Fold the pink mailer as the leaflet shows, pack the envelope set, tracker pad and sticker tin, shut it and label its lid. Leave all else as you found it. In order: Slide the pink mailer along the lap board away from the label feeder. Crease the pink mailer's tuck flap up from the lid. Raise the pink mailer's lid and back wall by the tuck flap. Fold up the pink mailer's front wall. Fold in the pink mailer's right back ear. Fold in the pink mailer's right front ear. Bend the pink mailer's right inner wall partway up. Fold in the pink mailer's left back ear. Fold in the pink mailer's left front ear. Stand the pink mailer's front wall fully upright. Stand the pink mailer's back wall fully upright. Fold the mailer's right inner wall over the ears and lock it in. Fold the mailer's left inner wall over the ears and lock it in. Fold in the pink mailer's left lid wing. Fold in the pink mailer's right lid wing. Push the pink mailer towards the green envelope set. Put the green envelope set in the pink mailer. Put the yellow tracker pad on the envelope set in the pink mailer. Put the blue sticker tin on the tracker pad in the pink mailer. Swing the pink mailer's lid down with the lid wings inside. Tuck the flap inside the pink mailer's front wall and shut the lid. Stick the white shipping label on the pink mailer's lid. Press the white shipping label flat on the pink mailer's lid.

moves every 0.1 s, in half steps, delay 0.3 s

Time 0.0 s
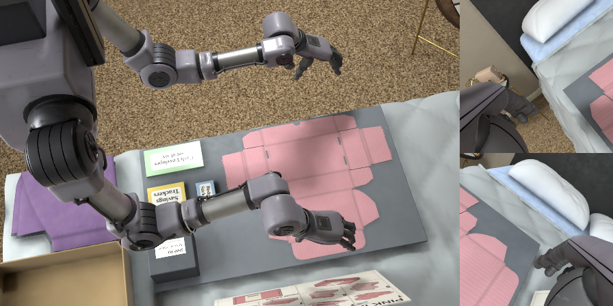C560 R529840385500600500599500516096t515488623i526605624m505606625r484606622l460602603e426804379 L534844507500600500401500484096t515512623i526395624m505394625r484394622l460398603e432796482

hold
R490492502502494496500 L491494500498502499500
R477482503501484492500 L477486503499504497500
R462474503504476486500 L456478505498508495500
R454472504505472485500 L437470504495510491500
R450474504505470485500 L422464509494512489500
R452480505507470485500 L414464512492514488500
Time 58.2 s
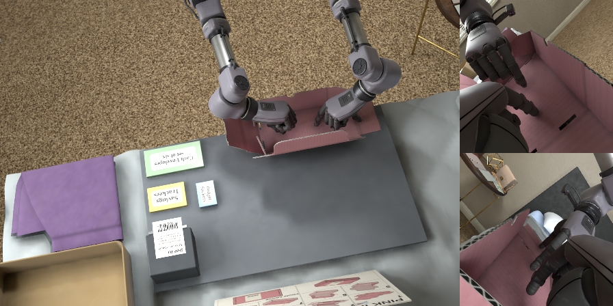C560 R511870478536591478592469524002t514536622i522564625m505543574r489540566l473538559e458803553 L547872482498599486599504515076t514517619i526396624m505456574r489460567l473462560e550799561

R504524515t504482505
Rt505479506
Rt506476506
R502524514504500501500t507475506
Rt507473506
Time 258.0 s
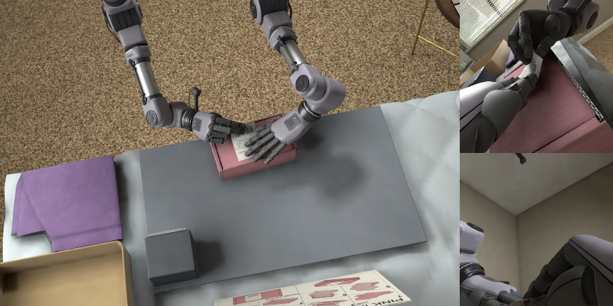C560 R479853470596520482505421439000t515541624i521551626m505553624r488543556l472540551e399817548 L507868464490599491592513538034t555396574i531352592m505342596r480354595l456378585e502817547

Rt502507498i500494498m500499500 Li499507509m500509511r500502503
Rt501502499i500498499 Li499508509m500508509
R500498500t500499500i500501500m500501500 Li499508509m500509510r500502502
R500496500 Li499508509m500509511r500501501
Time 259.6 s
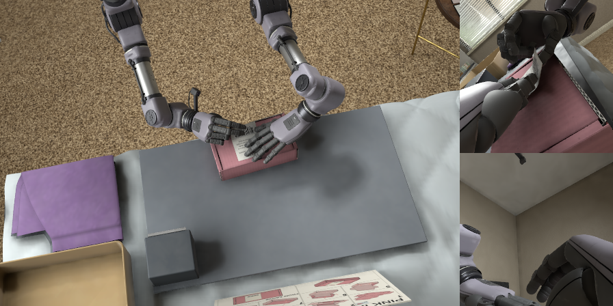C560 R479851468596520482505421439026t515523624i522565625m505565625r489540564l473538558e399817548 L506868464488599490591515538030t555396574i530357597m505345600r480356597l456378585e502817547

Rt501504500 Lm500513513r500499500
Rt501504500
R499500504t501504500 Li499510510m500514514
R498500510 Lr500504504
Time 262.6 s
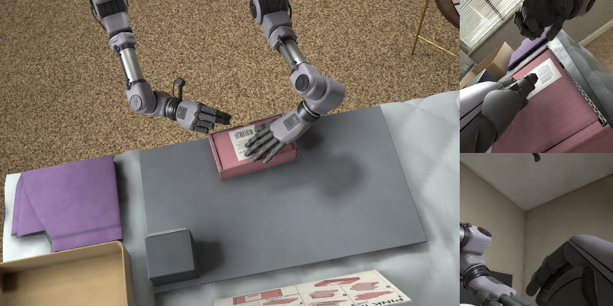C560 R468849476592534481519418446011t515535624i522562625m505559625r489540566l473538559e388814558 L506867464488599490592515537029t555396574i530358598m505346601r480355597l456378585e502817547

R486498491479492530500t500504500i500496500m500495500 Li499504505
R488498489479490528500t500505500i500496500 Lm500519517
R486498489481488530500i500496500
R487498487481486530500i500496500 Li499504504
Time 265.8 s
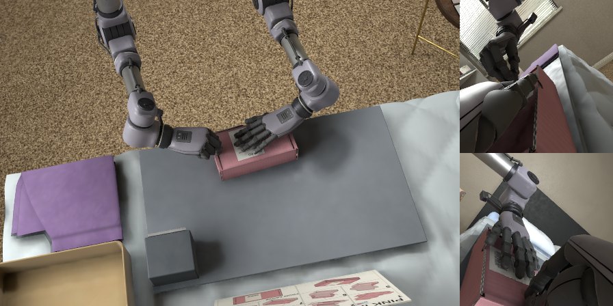C560 R461858456550586495586450492000t516549623i521557626m505550625r488542560l473539554e395819535 L497873472469593481587536535029t555396574i530357598m505347603r480355597l456378585e504819558

L542516530i500502502
L524514538m500520518
L508512545i499503503
L501496539i499504504m500521518
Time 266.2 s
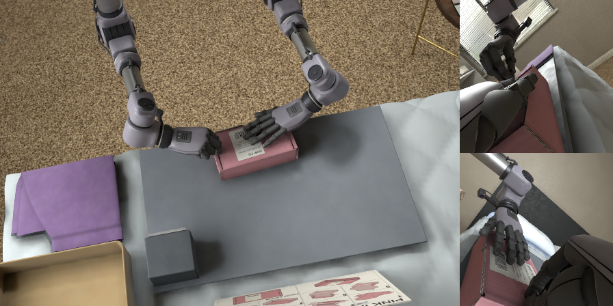C560 R461858456550586495586449492000t516549623i521557626m505551625r488542560l473539554e395819535 L504873476470594482588535533030t555396574i530355595m505346601r480354596l456378585e510819562

R499512506 L500480525r500501501
R499500506 L501472515
R499488506 L502472509503502495500i500499499m500516512
R499478504t500502499 L501482504i500498498m500512509
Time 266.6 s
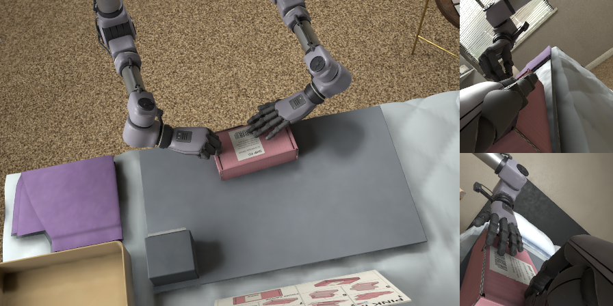C560 R461858456550586495586449492000t516549623i521557626m505551625r488542560l473539554e395819535 L506871482471594482588534534026t555396574i530358598m505351606r480355597l456378585e512819568

R500474500t500505498l500500499 Li500498498m500505504
R500484500t500506498i500494498m500497498r500500499 Lm500499500
Rt500507497i499493498r500500498l500501498 Lm500497498
R500500502t500508496i499493497m500496497 Lm500496497
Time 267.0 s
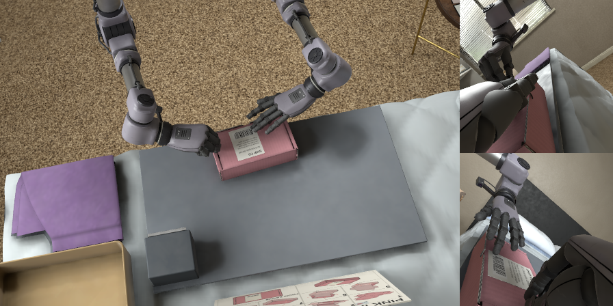C560 R461854457550587496586450492000t516546624i521556626m505549625r488542560l473539554e395819535 L506866483472595484589532534019t555396574i530358598m505365618r480356598l456378585e512819569

Rt500508497r500501498l500501498 Lm500494495
Rr500501498 Lm500489491
Rt500501500i500497499m500501500r500501498l500501499 Lm500490491
R500502498m500501500r500500501l500500501 Lm500492492
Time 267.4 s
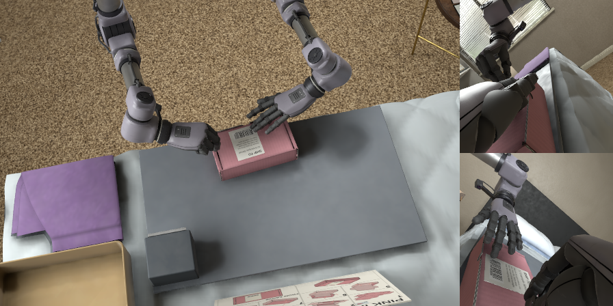C560 R461853457550587496586450492000t516546623i521555626m505548624r488542558l472540552e395819536 L506866483473595484589531534021t555396574i530357597m505362616r480356598l456378585e512819569

Rt500500499i500497499r500499503l500499502 Lm500494493
Ri500497499l500499502
Rr500499502l500499502
hold
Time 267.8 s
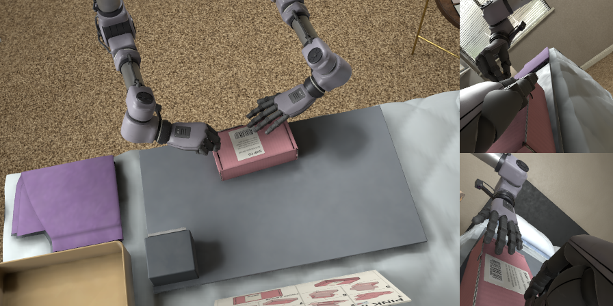C560 R461853457550587496586450492000t516546624i521556626m505550625r488543557l472540552e395819535 L506866483473595484589531534027t555396574i530357597m505350606r480356598l456378585e512819569

Rr500499501
R502488498t499496502i500502501m500505502r500499501l500500501 L508496500500498500500
R504466499500498500500t498474505i502521504m500526506r500499503l500499503 L524488501500496500500
R500448502t499456503i504542501m500543504r500499505l500499504 L548478507500492502500
R490444506500500498500t500450498i504543497m500548499r500500505l500499504 L566468517502486502500
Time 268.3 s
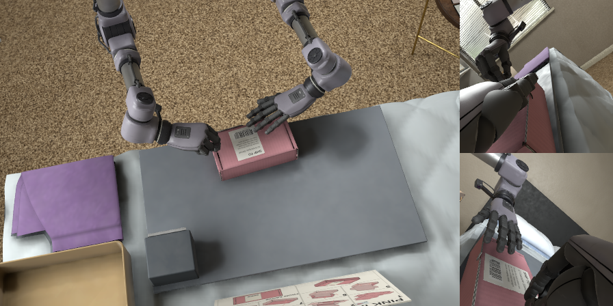C560 R461853457550587496586450492000t516545623i521556625m505549624r488541560l473539554e395819535 L506866483473595484589531534029t555396574i530357597m505347602r480356598l456378585e512819569

R468448515501506494500t501465495i503529495 L575460532502482502500
R441450525504512493500t500483496i501512497m500516496r500500502 L574456544501478504500
R420454535505516489500 L569456559501474504500
R415460538505516487500 L558458571501470504500
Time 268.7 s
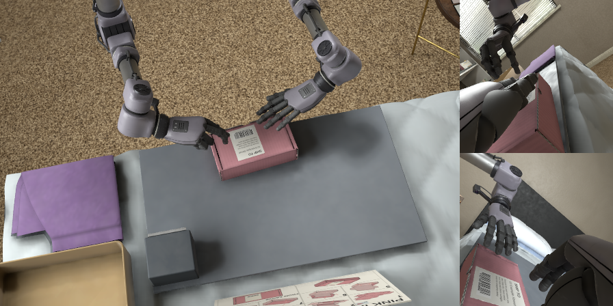C560 R460844457550586496586450492072t515505627i525594628m505590629r489540564l473538558e394819535 L515862485473595483586531539029t555396574i530357597m505347602r480356598l456378585e522817574

R423468534505516489500t500499500 L547460574501470504500
R438478527504512491500 L537462572501472504500
R459486519502510492500 L528472558500478502500
R471490512501508494500 L516482537500486502500
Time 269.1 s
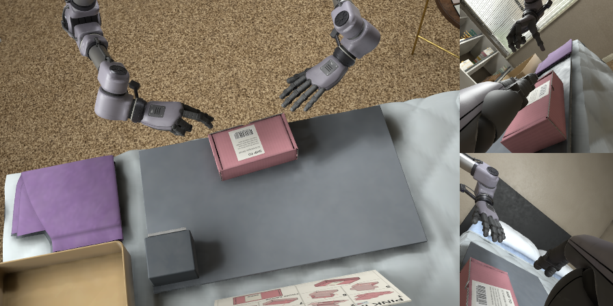C560 R446834463555583493581444483096t515488623i526604625m505606625r489540566l473538559e365811541 L529853496474594479577533555029t555396574i530357597m505347602r480356598l456378585e546804595

R478494507 L508490520
R489498502 L503498507500498500500
L502500500
hold
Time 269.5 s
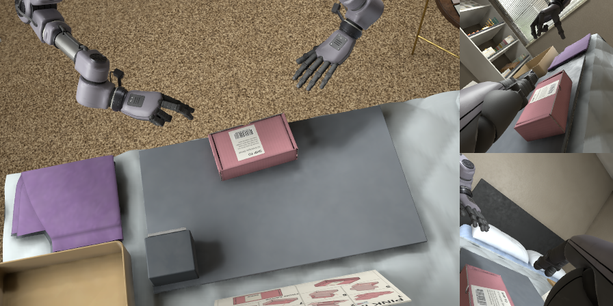C560 R436830468559580490576440475096t515488623i526604625m505606625r489540566l473538559e339793540 L535846508476594476566534567029t555396574i530357597m505347602r480356598l456378585e568775608

hold
hold
hold
hold
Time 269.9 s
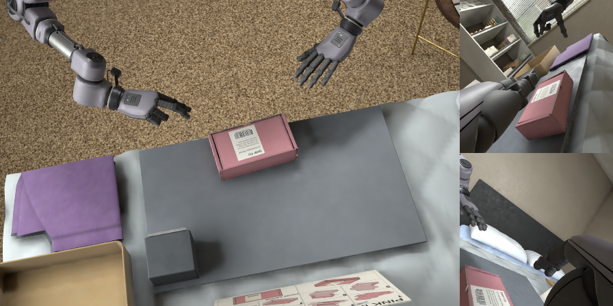C560 R435829468559580490576440475096t515488623i526604625m505606625r489540566l473538559e339793540 L536846509476594476566534567029t555396574i530357597m505347602r480356598l456378585e568774608

hold
hold
hold
hold
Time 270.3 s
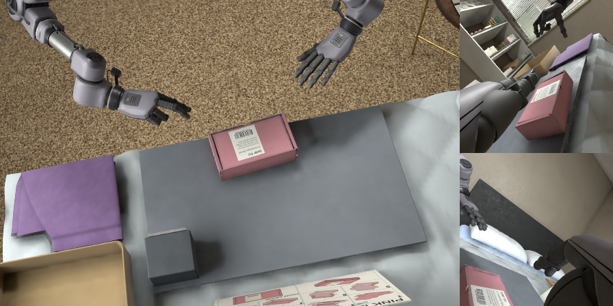C560 R435829468559580490576440475096t515488623i526604625m505606625r489540566l473538559e339793540 L536846509476594476566534567029t555396574i530357597m505347602r480356598l456378585e568775608

hold
hold
hold
hold
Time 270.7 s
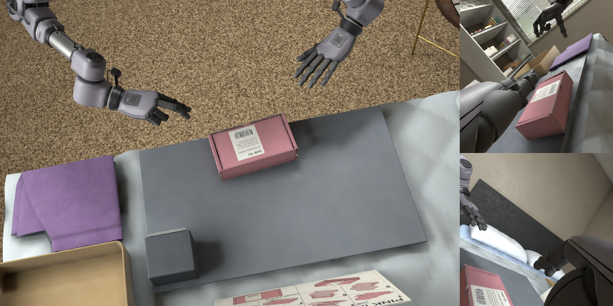C560 R435830468559580490576440475096t515488623i526604625m505606625r489540566l473538559e339793540 L536846509476594476566534567029t555396574i530357597m505347602r480356598l456378585e568775608

done
